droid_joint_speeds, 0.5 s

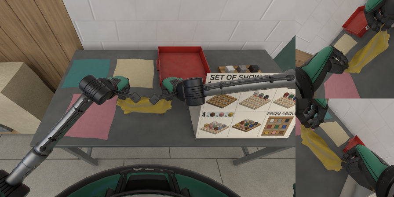R joints 87 47 -116 124 24 -61 88, 415 -81 152, 9 -1 -100, 96 25 9, 0, tips 15 42 123, 21 56 125, 4 56 124, -13 52 122, -28 54 110. L joints 8 28 -32 125 9 -77 28, 417 96 155, 9 1 -100, -96 25 -8, 0, tips 15 -42 123, 21 -57 125, 4 -56 125, -13 -51 122, -27 -54 109. Torso joints 391. Base. Head 0 54. Camera 79 0 619, 58 0 -82, 0 -100 0

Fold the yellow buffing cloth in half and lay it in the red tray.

[0.06, 0.01, 0.05, 0.00, 0.09, 0.00, -0.07, 1.00, 0.000, 0.000, 0.000, 0.000, 0.000, 0.000, 0.000, 0.000, 0.000, 0.000, 0.000, 0.000, 0.000, 0.000, 0.000, 0.09, -0.03, 0.02, 0.00, 0.04, -0.07, -0.03, 0.99, 0.000, 0.000, 0.000, 0.000, 0.000, 0.000, 0.000, 0.000, 0.000, 0.000, 0.000, 0.000, 0.000, 0.000, 0.000, 0.000, 0.000, 0.000, 0.000, 0.00, 0.00]
